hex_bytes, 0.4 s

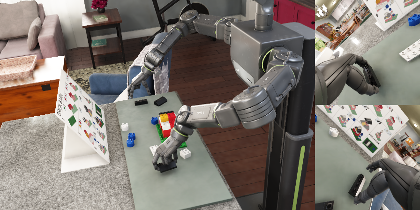R -160 787 1488, 0 100 0, -98 0 -20, 77, tips 13 -5 105, 20 84 106, 5 84 105, -8 34 55, -18 33 50. L -41 804 964, 0 100 0, 92 0 38, 58, tips 13 -5 105, 20 -75 105, 5 -76 105, -8 -34 51, -18 -34 46. Base. Camera 853, -5 50 87, 100 9 0

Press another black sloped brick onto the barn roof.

7FC8018028008008000CD800800800800800800800800800800800800800800800C5AA166708057FF92675F80B7BC7E97FC8277F58038267F58017F47E97FC7F27E5800800800
